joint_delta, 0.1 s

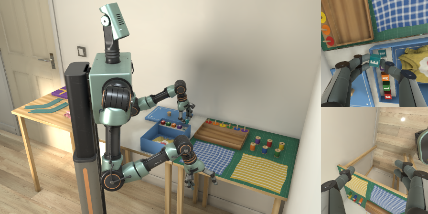R joints -11 12 128 10 -91 -153, 433 -269 921, 42 0 -91, -85 34 -40, 92, tips 0 -55 146, 12 54 147, -12 54 147. L joints 3 17 117 12 -108 49, 453 316 930, 19 8 -98, -71 -68 -20, 20, tips 0 19 145, 12 -17 147, -12 -18 146. Torso joints 788. Base. Camera 148 -1288 1819, 8 89 -44, 100 -9 0

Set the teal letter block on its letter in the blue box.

R500500500500500500501t500500500i500500500m500500500 L498468507455485546485t500492497i500506498m500504499 B500500500
